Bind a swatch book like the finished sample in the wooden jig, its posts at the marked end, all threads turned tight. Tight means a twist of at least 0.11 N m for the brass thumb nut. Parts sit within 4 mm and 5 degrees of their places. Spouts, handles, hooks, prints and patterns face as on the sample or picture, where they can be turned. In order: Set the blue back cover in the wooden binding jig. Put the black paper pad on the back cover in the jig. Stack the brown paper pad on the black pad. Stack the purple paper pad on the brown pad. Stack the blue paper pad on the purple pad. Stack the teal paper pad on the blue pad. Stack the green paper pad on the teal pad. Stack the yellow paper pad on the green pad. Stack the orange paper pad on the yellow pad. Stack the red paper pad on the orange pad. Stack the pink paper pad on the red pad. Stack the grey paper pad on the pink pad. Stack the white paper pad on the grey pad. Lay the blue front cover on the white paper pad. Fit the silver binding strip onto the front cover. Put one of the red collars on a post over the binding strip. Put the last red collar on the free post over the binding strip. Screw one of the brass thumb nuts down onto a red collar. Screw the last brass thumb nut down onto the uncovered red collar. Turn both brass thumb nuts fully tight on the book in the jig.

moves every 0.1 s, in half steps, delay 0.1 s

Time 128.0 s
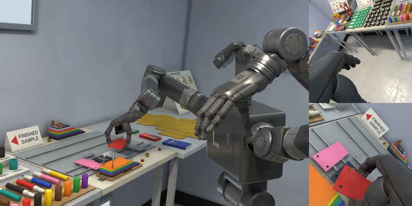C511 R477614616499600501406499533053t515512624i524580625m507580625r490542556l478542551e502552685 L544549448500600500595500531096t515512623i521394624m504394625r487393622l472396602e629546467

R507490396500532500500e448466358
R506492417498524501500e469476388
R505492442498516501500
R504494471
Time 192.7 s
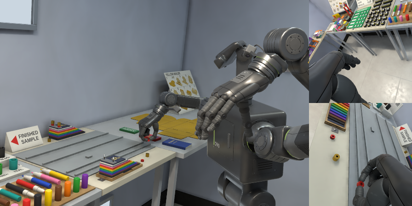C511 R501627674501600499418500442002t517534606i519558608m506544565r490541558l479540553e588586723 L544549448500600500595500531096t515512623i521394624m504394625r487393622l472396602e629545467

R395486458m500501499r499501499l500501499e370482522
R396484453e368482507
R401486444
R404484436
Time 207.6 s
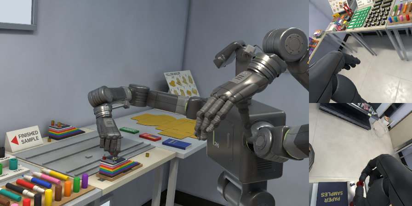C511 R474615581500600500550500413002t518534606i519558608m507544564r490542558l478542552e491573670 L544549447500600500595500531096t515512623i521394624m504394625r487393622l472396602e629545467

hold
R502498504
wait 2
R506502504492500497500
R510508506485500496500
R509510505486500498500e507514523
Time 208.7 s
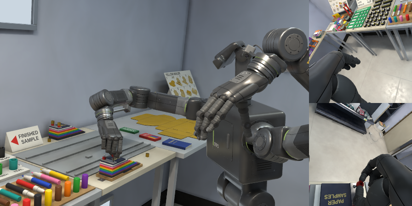C511 R476617581501600492550493414002t518534606i519558608m507544564r490542558l478542552e492576674 L544549447500600500595500531096t515512623i521394624m504394625r487393622l472396602e629546467

R501506502
hold
hold
hold
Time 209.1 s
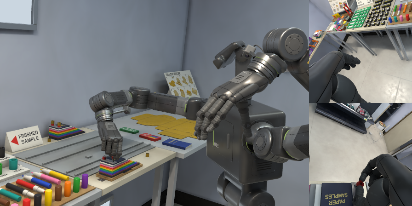C511 R475618581501600492550493414002t518534606i519558608m507544564r490542558l478542552e492576674 L544549447500600500595500531096t515512623i521394624m504394625r487393622l472396602e629546467

R500502504
R500506504
R499510503
R501510502
R501510502
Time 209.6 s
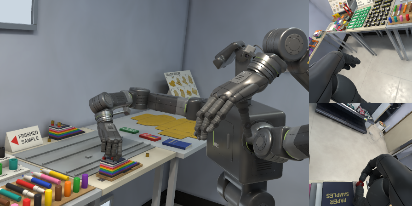C511 R475620581501600492550493414002t518534606i519558608m507544564r490542558l478542552e492577674 L544549447500600500595500531096t515512623i521394624m504394625r487393622l472396602e629546467

R502506504t500502500
Rt500501500i500499500
Rt500499500i500501500
R501500502
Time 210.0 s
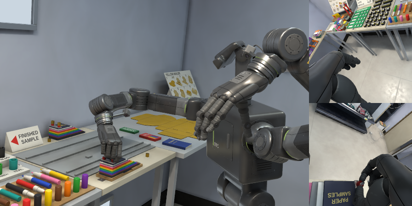C511 R475621581501600492550493414003t517533607i519558608m507544564r490542558l478542552e492578674 L544549447500600500595500531096t515512623i521394624m504394625r487393622l472396602e629546467

Rt500498500i500502500
Rt500497501i500503500
Rt500495500i499506500m500500502r500500501l500499501
Rt500494500m500499505r500499504l501498503
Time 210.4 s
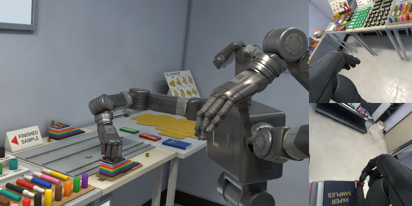C511 R475621581501600492550493414006t517532606i519561608m507544564r490542558l478542552e492578674 L544549447500600500595500531096t515512623i521394624m504394625r487393622l472396602e629546467

Rm500500506l500499502
Rt500496501m500500506l501498503
Rt500498501m500500505r500500502l501498503
Rr500500502
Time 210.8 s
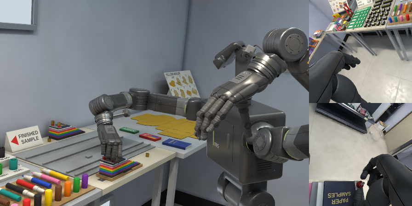C511 R475621581501600492550493414013t517526606i518565608m507544571r490541562l478539555e492578674 L544549447500600500595500531096t515512623i521394624m504394625r487393622l472396602e629546467

Rm500500502r500500502l500500502
Rr500500502
Rt500500501r500500502l500500501
Rr500500502l500500502
R499492503m500500501
R499480503t500500501
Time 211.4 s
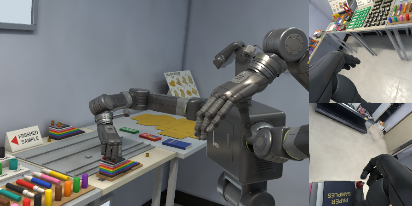C511 R475621581501600493550493414013t517527607i518565608m507544574r490540565l479538559e492578674 L544549447500600500595500531096t515512623i521394624m504394625r487393622l472396602e629546467

R501464502t500501500
R502448504t500502499
R501446502e501472497
R501456502
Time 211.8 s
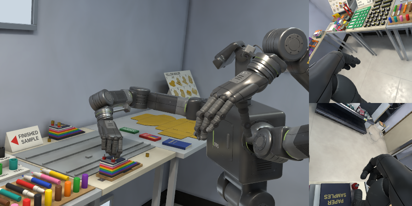C511 R475614581501600492550493414012t517528607i518565608m507544574r490541566l478539560e492574674 L544549447500600500595500531096t515512623i521394624m504394625r487393622l472396602e629545467

R501472502
R502488504
hold
hold
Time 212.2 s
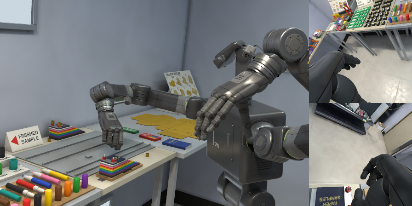C511 R475609581501600492550493414011t517528606i518565608m507544574r490541566l478539560e492572673 L544549447500600500595500531096t515512623i521394624m504394625r487393622l472396602e629545467

hold
Rt500498504i499504506m499500504
Rt501487514i500516515m499504522
Rt500472518i500531517m498526543
Rt499468513i503531510m499551545
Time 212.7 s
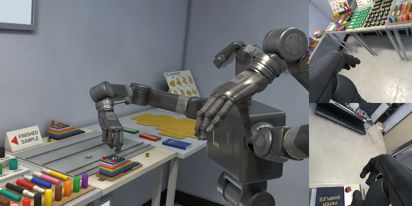C511 R475609581501600492550493414033t518516619i517582623m505547597r490541566l478539560e492572673 L544549447500600500595500531096t515512623i521394624m504394625r487393622l472396602e629545467

Rt499471504i505521502m498553529
Rt498484499i506511498m503541509
Rm502520500
hold
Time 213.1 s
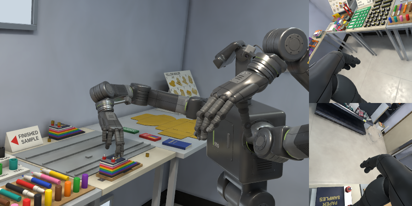C511 R475609581501600492550493414096t516489623i523605624m506604626r490541566l478539560e492572673 L544549447500600500595500531096t515512623i521394624m504394625r487393622l472396602e629545467

R503498505t499503501i501494501m501497500
R508498521t499509501i500488501m500489500
R519500542t499511501i500485501m500488500
R531508572502500499500t500512500i500488500m500488500
